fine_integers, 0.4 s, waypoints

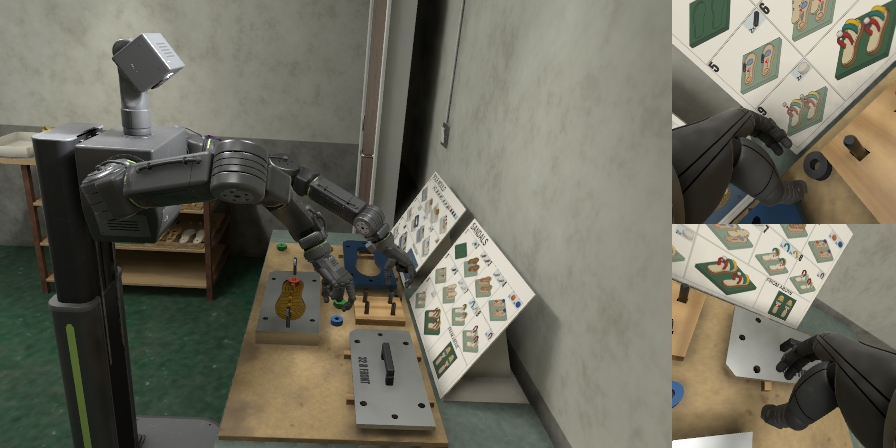R 539 -155 129, -2 1 -100, 85 -52 -2, 38, tips 12 14 104, 20 65 106, 5 65 105, -8 34 55, -18 33 50. L 724 86 62, 0 0 -100, -100 9 0, 38, tips 13 -14 104, 20 -65 105, 5 -65 105, -9 -34 55, -18 -33 50. Base. Camera 482 -1164 714, 4 93 -36, 100 -2 6
53850,-15481,12886,-27234,-15336,273,3843,1245,1395,10436,1966,6538,10583,523,6457,10547,-840,3370,5516,-1774,3305,4971,72392,8591,6192,21165,-23179,-41,3836,1295,-1399,10435,2012,-6473,10527,488,-6517,10497,-865,-3382,5532,-1797,-3331,5002,0,0,0

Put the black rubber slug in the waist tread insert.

53841,-15476,12893,-27238,-15338,279,3860,1258,1370,10436,1963,6548,10581,520,6464,10544,-843,3368,5525,-1751,3287,4921,72187,7165,3232,21162,-23175,-47,3816,1301,-1543,10434,2014,-6325,10526,483,-6438,10491,-877,-3389,5453,-1773,-3272,4965,4,18,1
